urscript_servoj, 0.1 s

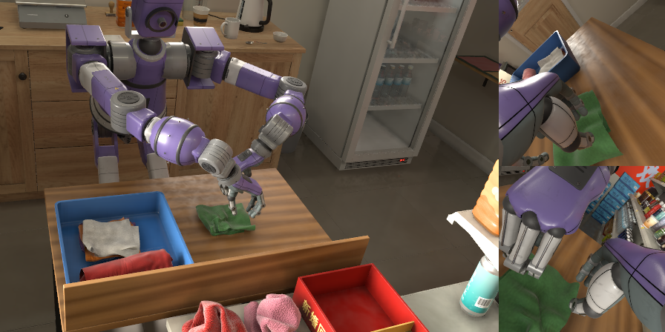R joints 118 -8 -87 34 115 -63 -56, 609 158 73, 2 2 -100, 1 100 3, 28, tips 15 25 124, 21 68 125, 4 68 125, -12 69 122. L joints 109 57 -78 98 110 -66 -58, 511 172 72, 9 1 -100, 1 100 1, 28, tips 15 -25 124, 21 -68 125, 4 -68 125, -13 -69 122. Torso joints 340. Base. Camera 1634 -404 927, -75 41 -52, 39 91 16
servoj([2.0513, -0.1379, -1.5199, 0.5869, 2.0062, -1.1010, -0.9847]) # right
rq_move(180) # right
set_thumb([0.015, 0.025, 0.124]) # right
set_index([0.021, 0.068, 0.125]) # right
set_middle([0.004, 0.068, 0.125]) # right
set_ring([-0.012, 0.069, 0.122]) # right
servoj([1.9042, 0.9927, -1.3637, 1.7079, 1.9212, -1.1500, -1.0081]) # left
rq_move(181) # left
set_thumb([0.015, -0.025, 0.124]) # left
set_index([0.021, -0.068, 0.125]) # left
set_middle([0.004, -0.068, 0.125]) # left
set_ring([-0.013, -0.069, 0.122]) # left
set_torso([0.340])
set_base([0.000, 0.000, 0.0000])

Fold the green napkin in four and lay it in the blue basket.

servoj([2.0339, -0.1955, -1.5101, 0.4878, 2.0077, -1.1130, -1.0295]) # right
set_thumb([0.015, 0.024, 0.124]) # right
servoj([1.8843, 1.0017, -1.3635, 1.6958, 1.9216, -1.1456, -1.0361]) # left
set_middle([0.004, -0.069, 0.126]) # left
set_ring([-0.013, -0.069, 0.121]) # left
